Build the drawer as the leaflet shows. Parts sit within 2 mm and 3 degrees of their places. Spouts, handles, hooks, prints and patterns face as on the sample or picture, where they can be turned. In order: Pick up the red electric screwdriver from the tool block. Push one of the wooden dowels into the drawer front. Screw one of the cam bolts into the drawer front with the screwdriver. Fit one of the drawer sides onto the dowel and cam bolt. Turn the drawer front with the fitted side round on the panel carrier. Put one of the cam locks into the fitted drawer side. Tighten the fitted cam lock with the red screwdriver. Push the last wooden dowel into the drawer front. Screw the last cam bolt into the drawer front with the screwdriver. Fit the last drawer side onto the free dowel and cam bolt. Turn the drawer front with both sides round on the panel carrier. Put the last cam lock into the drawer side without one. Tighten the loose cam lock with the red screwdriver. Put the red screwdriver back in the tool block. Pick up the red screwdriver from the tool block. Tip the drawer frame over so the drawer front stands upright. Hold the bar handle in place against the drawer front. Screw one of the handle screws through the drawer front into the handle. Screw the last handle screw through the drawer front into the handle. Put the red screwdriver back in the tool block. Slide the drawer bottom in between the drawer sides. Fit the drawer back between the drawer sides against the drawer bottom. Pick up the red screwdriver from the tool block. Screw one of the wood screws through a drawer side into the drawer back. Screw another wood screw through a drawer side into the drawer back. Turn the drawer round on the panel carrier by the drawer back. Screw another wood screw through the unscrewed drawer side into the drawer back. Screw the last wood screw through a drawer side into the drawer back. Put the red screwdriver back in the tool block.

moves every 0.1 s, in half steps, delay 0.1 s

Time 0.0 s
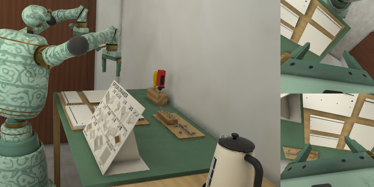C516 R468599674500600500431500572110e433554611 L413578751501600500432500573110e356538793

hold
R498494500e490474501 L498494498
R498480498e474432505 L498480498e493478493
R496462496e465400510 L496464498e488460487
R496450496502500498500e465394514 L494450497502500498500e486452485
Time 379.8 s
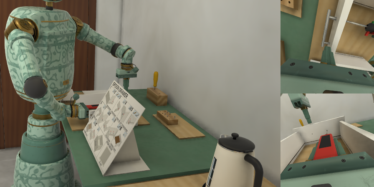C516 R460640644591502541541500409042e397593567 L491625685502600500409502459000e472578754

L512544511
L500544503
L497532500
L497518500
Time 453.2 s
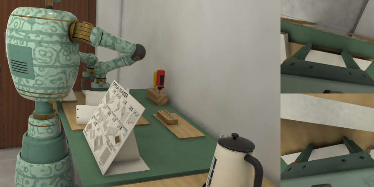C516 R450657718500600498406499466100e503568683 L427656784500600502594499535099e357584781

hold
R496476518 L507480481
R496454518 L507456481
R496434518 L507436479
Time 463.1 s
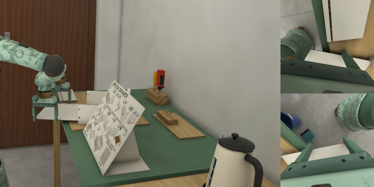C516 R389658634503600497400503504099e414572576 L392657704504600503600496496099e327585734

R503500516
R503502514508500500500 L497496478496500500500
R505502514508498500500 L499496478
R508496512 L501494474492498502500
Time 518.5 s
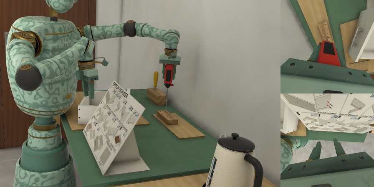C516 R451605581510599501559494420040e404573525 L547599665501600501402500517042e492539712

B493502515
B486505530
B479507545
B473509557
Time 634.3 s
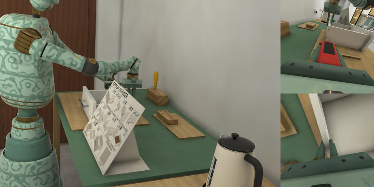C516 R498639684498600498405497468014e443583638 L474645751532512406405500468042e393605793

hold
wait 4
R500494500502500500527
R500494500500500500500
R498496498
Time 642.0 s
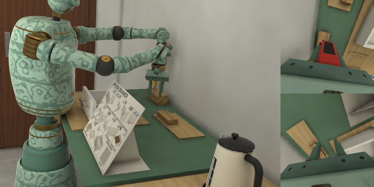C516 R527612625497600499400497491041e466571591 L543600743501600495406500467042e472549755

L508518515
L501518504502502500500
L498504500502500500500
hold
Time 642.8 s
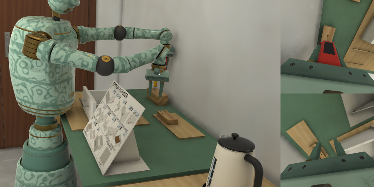C516 R527612625497600499400497491041e466571591 L545603747500600501406500467042e473550753

L497520492
L497522494
L498518496
L498514498
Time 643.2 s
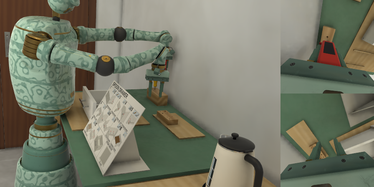C516 R527612625497600499400497491041e466571591 L545607746500600501406500467042e473553753

L498510498
L500504498
hold
L498496500
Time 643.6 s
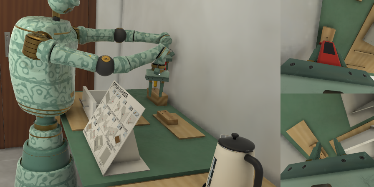C516 R527612625497600499400497491041e466571591 L545610745500600501406500467042e473554753

hold
hold
hold
L498516498
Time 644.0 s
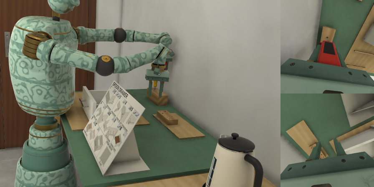C516 R527612625497600499400497491041e466571591 L545610745500600501406500467042e473554753

L498536498
L498548500
L498548500
L498544498
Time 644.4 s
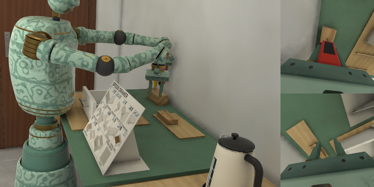C516 R527612625497600499400497491041e466571591 L545618745499600501406500467042e474558753

L498534500
L498516500
hold
hold
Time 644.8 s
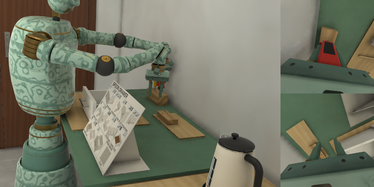C516 R527612625497600499400497491041e466571591 L545625745500600501406500467042e474562752

hold
L498496500
L498498500500500500526
hold
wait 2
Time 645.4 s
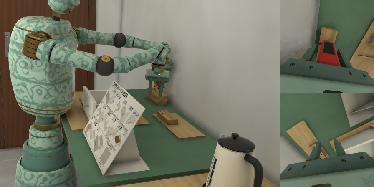C516 R527612625498600499400497491041e466571591 L545625745500600501406500467068e474562752

hold
hold
L498480500
L498458500
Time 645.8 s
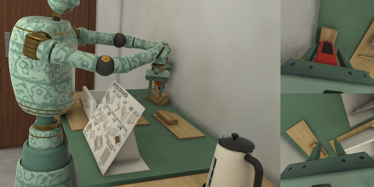C516 R527612625497600499400497491041e466571591 L545624745500600501406500467068e474562752

L500436500
L500424500
L500422500
L498430500
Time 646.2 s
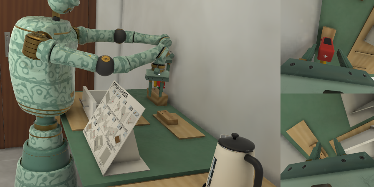C516 R527612625497600499400497491041e466571591 L545611745500600501406500467068e473555753

L498444498
L500460500
L500478500
hold
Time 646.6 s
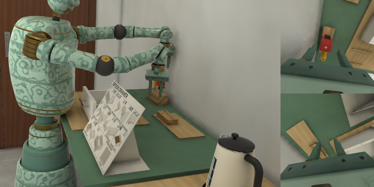C516 R527612625497600499400497491041e466571591 L545600745500600501406500467068e473549752

hold
hold
hold
hold
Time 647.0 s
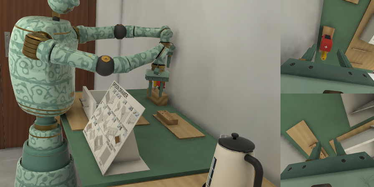C516 R527612625497600499400497491041e466571591 L545600745500600501406500467068e474549752

hold
hold
hold
hold
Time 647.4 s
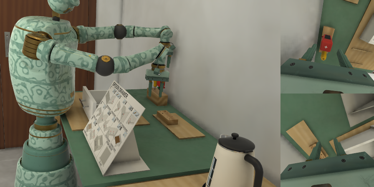C516 R527612625497600499400497491041e466571591 L545600745500600501406500467068e474549752

done
